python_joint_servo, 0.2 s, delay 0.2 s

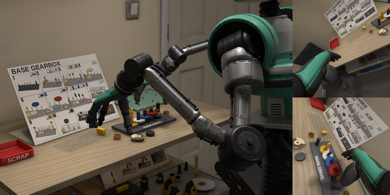R joints 89 38 -96 104 53 -53 49, 530 -26 93, -1 0 -100, 87 49 -1, 96, tips 15 -12 123, 21 105 124, 4 106 125, -12 104 123, -28 102 103. L joints -21 33 58 134 64 -91 -8, 315 456 174, 0 0 -100, -100 0 0, 96, tips 15 12 123, 21 -106 124, 4 -106 125, -13 -107 122, -28 -104 102. Torso joints 231. Base. Camera -413 1284 580, 57 -77 -28, -80 -59 0
right.servo_j([1.558, 0.661, -1.679, 1.812, 0.932, -0.927, 0.862])
right.gripper.move(0.096)
right.move_thumb(0.015, -0.012, 0.123)
right.move_index(0.021, 0.105, 0.124)
right.move_middle(0.004, 0.106, 0.125)
right.move_ring(-0.012, 0.104, 0.123)
right.move_little(-0.028, 0.102, 0.103)
left.servo_j([-0.373, 0.577, 1.020, 2.342, 1.109, -1.595, -0.132])
left.gripper.move(0.096)
left.move_thumb(0.015, 0.012, 0.123)
left.move_index(0.021, -0.106, 0.124)
left.move_middle(0.004, -0.106, 0.125)
left.move_ring(-0.013, -0.107, 0.122)
left.move_little(-0.028, -0.104, 0.102)
torso.move(0.231)
base.move(0.000, 0.000, 0.000)

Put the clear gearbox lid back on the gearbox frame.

right.servo_j([1.575, 0.648, -1.659, 1.813, 0.951, -0.956, 0.873])
right.gripper.move(0.079)
right.move_thumb(0.015, 0.004, 0.124)
right.move_index(0.021, 0.091, 0.126)
right.move_middle(0.004, 0.096, 0.125)
right.move_ring(-0.012, 0.097, 0.122)
right.move_little(-0.028, 0.097, 0.106)
left.servo_j([-0.373, 0.576, 1.020, 2.342, 1.110, -1.595, -0.133])
